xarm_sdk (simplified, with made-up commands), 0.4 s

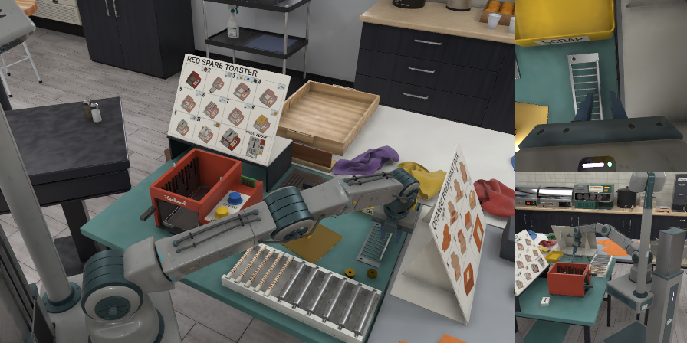R 809 75 47, 16 14 -98, 65 -76 0, 30. Base. Camera 136 -634 913, 28 77 -58, 94 -35 0
arm.set_servo_cartesian([809.0, 75.4, 46.6, -179.8, -12.3, 40.7])
arm.set_gripper_position(230)
base.move(0.0, 0.0, 0.0)

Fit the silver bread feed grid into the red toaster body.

arm.set_servo_cartesian([806.5, 75.5, 34.8, -179.8, -12.3, 40.6])
